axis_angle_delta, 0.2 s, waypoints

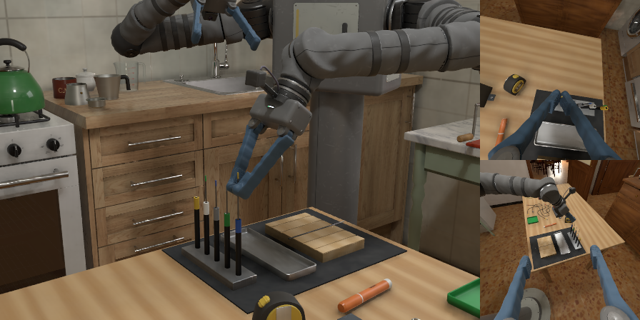R 422 -89 379, 51 61 -61, 82 -56 13, 124. L 733 143 168, 55 -22 -80, -37 -93 0, 1. Camera 1451 603 459, -81 -52 -27, -54 84 0

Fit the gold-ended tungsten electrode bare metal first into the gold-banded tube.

right position: 0.0 0.0 0.0
left position: 0.0 0.0 6.2; rotation: 0.36 0.92 -0.18 0.2; gripper: 0.0
